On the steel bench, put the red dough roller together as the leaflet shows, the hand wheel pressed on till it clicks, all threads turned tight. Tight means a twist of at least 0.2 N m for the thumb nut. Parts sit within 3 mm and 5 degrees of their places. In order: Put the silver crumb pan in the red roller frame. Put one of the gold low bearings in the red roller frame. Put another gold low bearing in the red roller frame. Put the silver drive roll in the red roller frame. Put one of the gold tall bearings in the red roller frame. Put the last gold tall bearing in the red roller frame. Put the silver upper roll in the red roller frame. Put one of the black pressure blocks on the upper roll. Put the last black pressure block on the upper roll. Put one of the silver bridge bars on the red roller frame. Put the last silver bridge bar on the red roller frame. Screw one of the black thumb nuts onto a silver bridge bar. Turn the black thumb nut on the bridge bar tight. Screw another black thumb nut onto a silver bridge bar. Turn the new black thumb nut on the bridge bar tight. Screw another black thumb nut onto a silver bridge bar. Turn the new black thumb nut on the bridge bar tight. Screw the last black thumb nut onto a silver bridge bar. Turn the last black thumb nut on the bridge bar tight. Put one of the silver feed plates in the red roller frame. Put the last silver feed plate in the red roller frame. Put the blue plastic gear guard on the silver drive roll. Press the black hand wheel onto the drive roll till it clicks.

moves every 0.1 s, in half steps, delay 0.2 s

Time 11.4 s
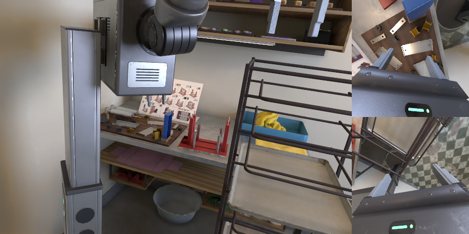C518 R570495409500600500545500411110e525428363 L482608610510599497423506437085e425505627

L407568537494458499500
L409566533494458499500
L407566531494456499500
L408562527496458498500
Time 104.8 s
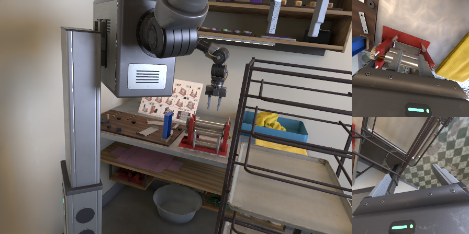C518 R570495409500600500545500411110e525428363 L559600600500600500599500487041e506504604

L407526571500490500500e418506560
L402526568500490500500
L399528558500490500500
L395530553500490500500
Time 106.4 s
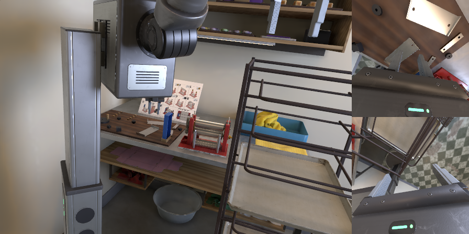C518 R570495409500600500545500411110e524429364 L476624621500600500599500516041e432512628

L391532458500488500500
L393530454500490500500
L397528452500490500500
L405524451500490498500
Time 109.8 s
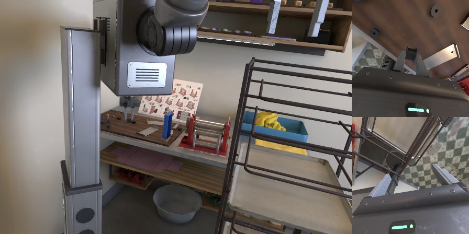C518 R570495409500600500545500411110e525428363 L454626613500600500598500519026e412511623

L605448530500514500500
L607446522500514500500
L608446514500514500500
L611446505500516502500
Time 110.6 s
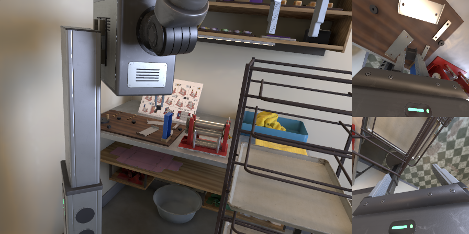C518 R570495410500600500545500411110e525428363 L497606617500600499600500500026e441511628

L599456444500516500500e605482488
L596460436500514500500e611470481
Re502500498 L591464427500514500500e612456475
L587470421500514500500e608464469
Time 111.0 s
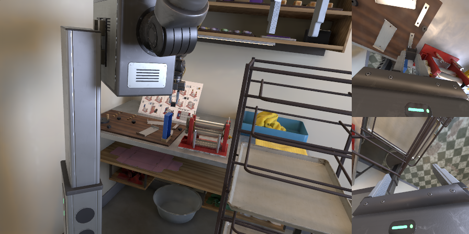C518 R570495409500600500545500411110e525427363 L517597606500600500599500489026e462506626

L578476418500514500500e601468464
L572482417498514500500e595470461
L559498424498512500500e584484458
L546512435500510498500
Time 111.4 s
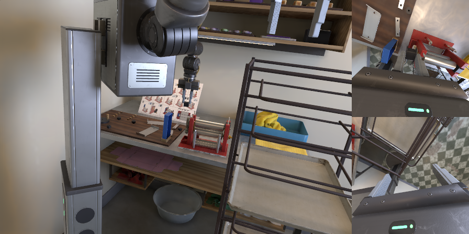C518 R570495409500600500545500411110e525428363 L531593592500600500598500481026e483499620

L528530457500508498500
L512538481
L504536496
L500526502
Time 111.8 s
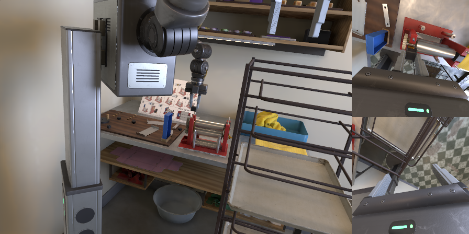C518 R570495409500600500545500411110e525428363 L538599583500600500597500475026e493502614

hold
L498504500
hold
hold
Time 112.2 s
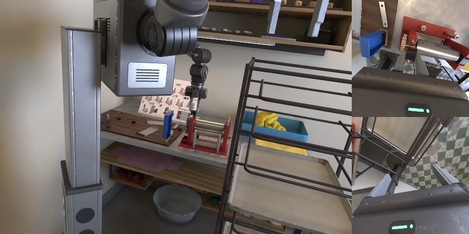C518 R570495409500600500545500411110e525428363 L538601583500600500597500475026e493504614

hold
hold
hold
L500506502
L502514502
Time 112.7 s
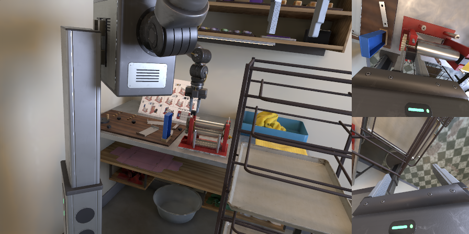C518 R570495409500600500545500411110e525428363 L538601583500600500597500475026e493504614

L502518502
L500518502
L500520500
L500524500
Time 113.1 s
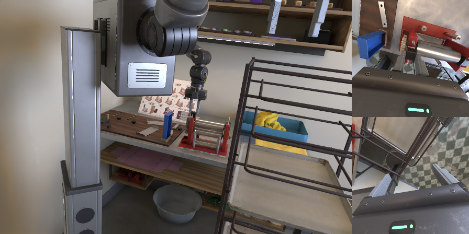C518 R570495409500600500545500411110e525428363 L538604584500600500597500475026e494506614

L500522500
L500518500
L500512500
hold
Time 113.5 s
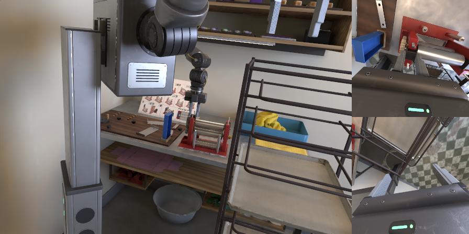C518 R570495409500600500545500411110e525428363 L538609584500600500597500475026e494509613

hold
hold
L498498500500500500510
hold
L500500500
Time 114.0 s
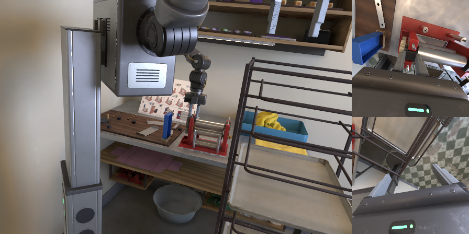C518 R570495409500600500545500411110e525428363 L538609584500600500597500475027e494510613

hold
L500488500
L500462500
L494440505500498500500
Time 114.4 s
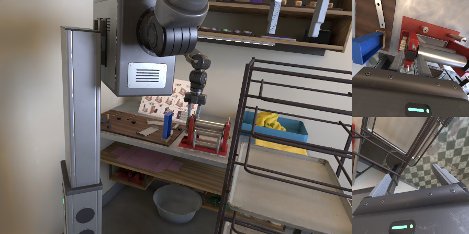C518 R570495409500600500545500411110e525428363 L538608584500600500597500475036e494509613

Re500498500 L485432512500494502500e481450514
L469448527500492502500
L452480543500492500500
L439522556500490500497
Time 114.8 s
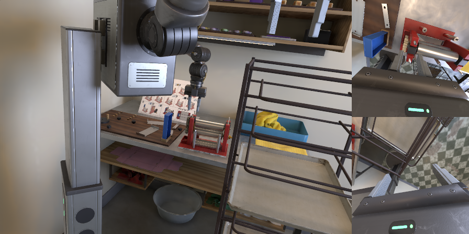C518 R570495409500600500545500411110e525428363 L536597586500600500598500478036e490501616

L434552561500490500497
L436572561500490500500
L439582558500490500500
L445586552500488500500e453544513
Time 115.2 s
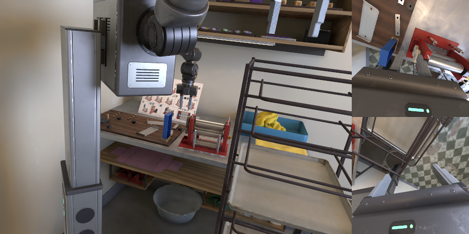C518 R570495410500600500545500411110e525428363 L521607599500600500599500486033e476506622

L450588545500488500500
L459586536500490500500
L470582527502492500500
L483574516
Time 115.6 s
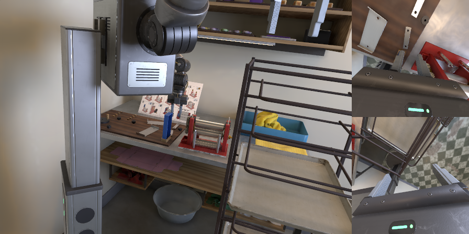C518 R570495409500600500545500411110e525428363 L512625607499600499600501493033e468515624

L495568507500498498500
L500558500
L500540498
L500522498
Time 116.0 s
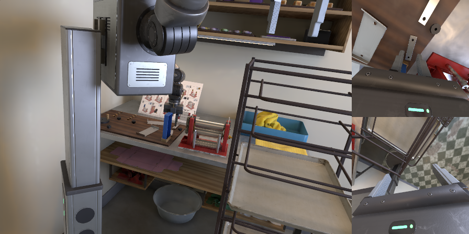C518 R570495409500600500545500411110e525428363 L511637608500600499600500495033e469524622

L500510500
hold
hold
hold
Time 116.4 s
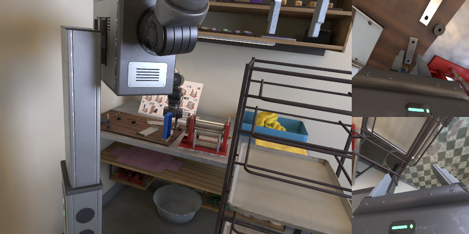C518 R570495409500600500545500411110e525428363 L511640608500600500600500495033e469526621

hold
L500514498
L500530496
L498536496
L500530500e511512493
L500516500
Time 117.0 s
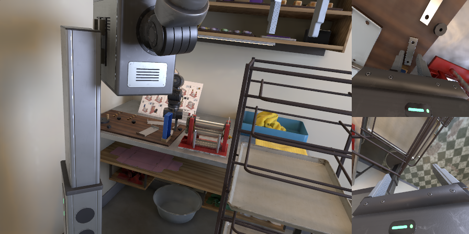C518 R570495409500600500545500411110e525428363 L511644608500600500600500495033e470529620

hold
hold
L500500500502500500467
hold
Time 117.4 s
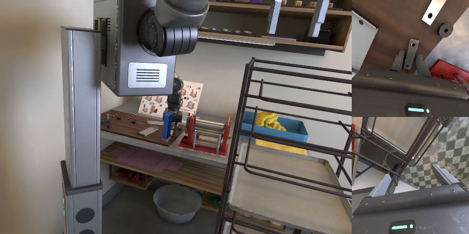C518 R570495409500600500545500411110e525428363 L511646608500600500600500495033e472530620

hold
hold
hold
hold
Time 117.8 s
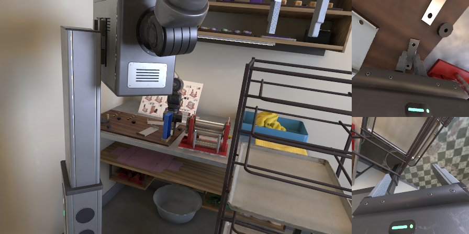C518 R570495409500600500545500411110e525428363 L511646608500600500600500494019e472530620

L500476500
L500448500
L500416500
L500398500
L500386500
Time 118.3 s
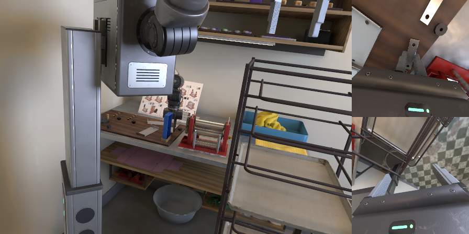C518 R570495410500600500545500411110e525428363 L511637608500600501600500495019e469524622

L500386500
L500390500e477434514
L500396500e485438510
L502408498e485442508
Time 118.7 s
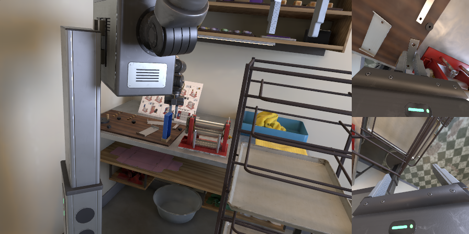C518 R570495409500600500545500411110e525428363 L511615608501600501600499495019e463511626

L505420493498502502500
L524434476498506502500
L548444457500512502500
L568456439500514500500
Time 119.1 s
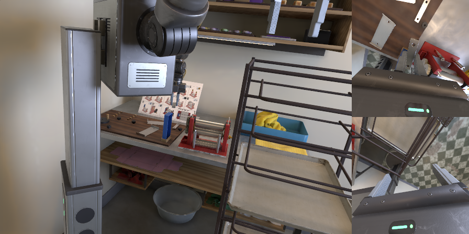C518 R570495410500600500545500411110e525428363 L514597605500600500600500492019e463502627

L579466428500516500500
L581478426500516500500
L576488430500514500500
L565502441500512500500e579496462
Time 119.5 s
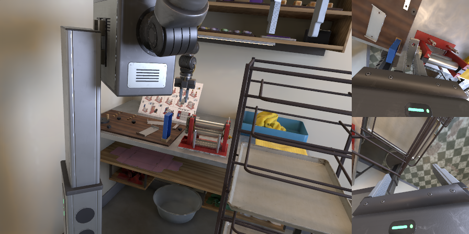C518 R570495409500600500545500411110e525428363 L527592593500600500598500482019e479498621

L552514453500510500500
L531528471
L513538487500504498500
L502532498
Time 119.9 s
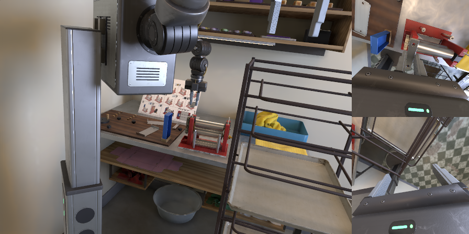C518 R570495409500600500545500411110e525427363 L538594584499600500597501476019e493500614

L498522502
L498510502
hold
hold
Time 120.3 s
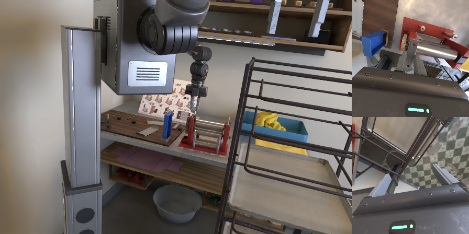C518 R570495410500600500545500411110e525427363 L538599584500600500597500475019e493503614

hold
hold
hold
hold
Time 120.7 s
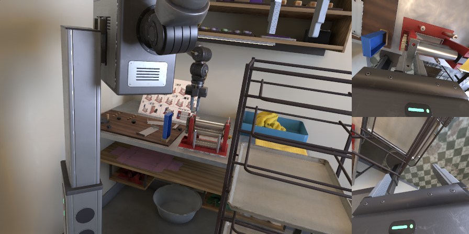C518 R570495409500600500545500411110e525427363 L538599583500600500597500475019e493503614

L500508500
L500518500
L500526500
L500528500
L500528500
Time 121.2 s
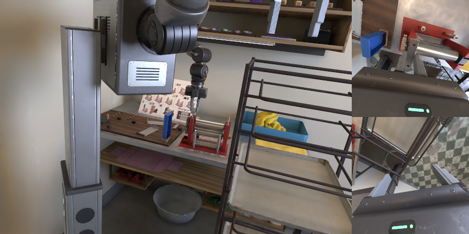C518 R570495409500600500545500411110e525427363 L538602584500600500597500475019e494505614

L500526500
L500516500
hold
hold
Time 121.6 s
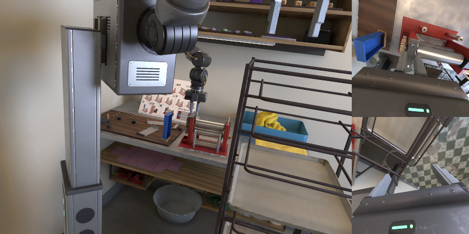C518 R570495409500600500545500411110e525427363 L538608584500600500597500475019e494509613

L500500500500500502510
L500500500
hold
hold
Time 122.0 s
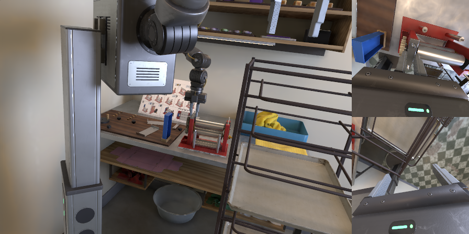C518 R570495409500600500545500411110e525427363 L538608584500600500597500475027e495509613

L500496500
L498474500
L498448504
L494438519
Re500502500 L484446542498502500500e466458521
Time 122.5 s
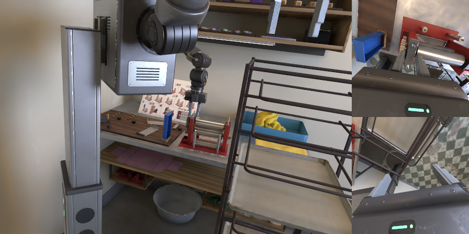C518 R570495409500600500545500411110e525427363 L538605584500600500597500475029e494506614

L473480569
L467516592500504500505
L464548602500504500500
L464564600500504500500
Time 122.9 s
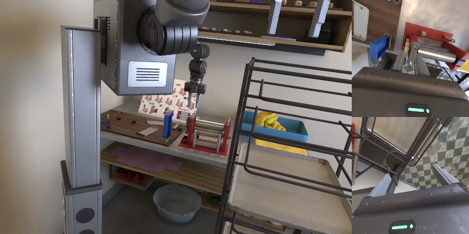C518 R570495409500600500545500411110e525428363 L534598596500600500596500473029e485501619

L465572596
L469576589502504500500
L468580584
L470584581500504500500e488542499
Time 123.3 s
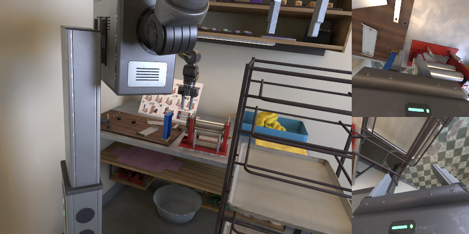C518 R570495410500600500545500411110e525428363 L527612615499600499596500471034e476509622

L472586579e497544494
L475586575502504498500
L480576562
L484564546502502500500
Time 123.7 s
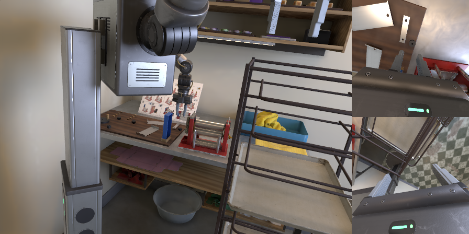C518 R570495409500600500545500411110e525428363 L521628630499600499595500469034e476518621

L491546527500502500500
L495532515
L499516506
hold
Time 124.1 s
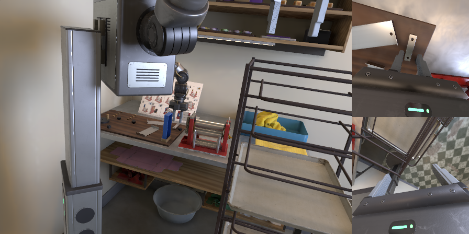C518 R570495409500600500545500411110e525428363 L518639637499600499595500467034e478526619

hold
hold
hold
L500516498
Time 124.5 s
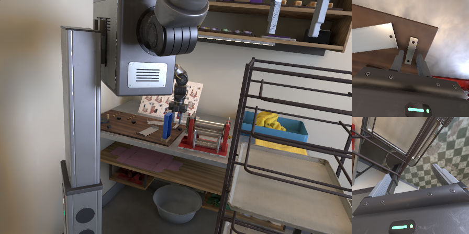C518 R570495409500600500545500411110e525428363 L518640638500600500595500467034e478526618

L500530496
L500536496502500500500
L500530498
hold
